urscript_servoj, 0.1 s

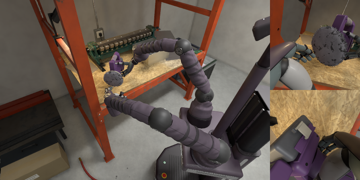R joints -15 29 -48 86 59 37 98, 725 -420 189, 96 26 -8, -7 -6 -100, 83, tips 10 -6 142, 20 90 140, 4 94 140, -12 97 136, -28 92 121. L joints -10 52 13 74 62 30 -47, 659 -192 131, -23 -81 -55, -91 38 -18, 114, tips 15 24 137, 21 -109 141, 4 -109 140, -13 -110 136, -28 -111 118. Torso joints 528. Camera 392 591 922, 13 -72 -68, -99 -17 -1
servoj([-0.2596, 0.5051, -0.8308, 1.5036, 1.0235, 0.6481, 1.7053]) # right
rq_move(69) # right
set_thumb([0.010, -0.006, 0.142]) # right
set_index([0.020, 0.090, 0.140]) # right
set_middle([0.004, 0.094, 0.140]) # right
set_ring([-0.012, 0.097, 0.136]) # right
set_little([-0.028, 0.092, 0.121]) # right
servoj([-0.1764, 0.9042, 0.2263, 1.2984, 1.0835, 0.5287, -0.8161]) # left
rq_move(0) # left
set_thumb([0.015, 0.024, 0.137]) # left
set_index([0.021, -0.109, 0.141]) # left
set_middle([0.004, -0.109, 0.140]) # left
set_ring([-0.013, -0.110, 0.136]) # left
set_little([-0.028, -0.111, 0.118]) # left
set_torso([0.528])

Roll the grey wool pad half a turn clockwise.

servoj([-0.2630, 0.5021, -0.8336, 1.5036, 1.0209, 0.6492, 1.7081]) # right
rq_move(102) # right
set_thumb([0.008, 0.025, 0.142]) # right
set_index([0.021, 0.067, 0.137]) # right
set_middle([0.004, 0.079, 0.138]) # right
set_ring([-0.012, 0.089, 0.136]) # right
set_little([-0.028, 0.087, 0.121]) # right
servoj([-0.2171, 0.9784, 0.2183, 1.2099, 1.0630, 0.5157, -0.7812]) # left
